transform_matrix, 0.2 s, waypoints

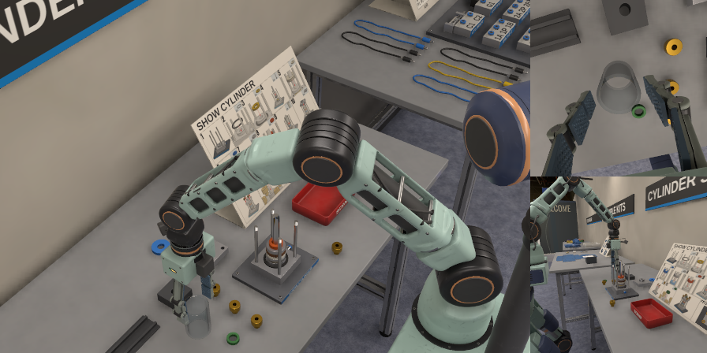R 514 164 94, 0 -1 -100, -5 -100 1, 70. Camera -104 858 1289, 40 -62 -67, -85 -53 -1
matrix: 0.999 -0.053 -0.004 0.514 -0.053 -0.999 -0.009 0.164 -0.003 0.010 -1.000 0.094; gripper: 0.070

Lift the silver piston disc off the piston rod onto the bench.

matrix: 0.999 -0.053 -0.003 0.513 -0.053 -0.999 -0.009 0.159 -0.003 0.010 -1.000 0.119; gripper: 0.058
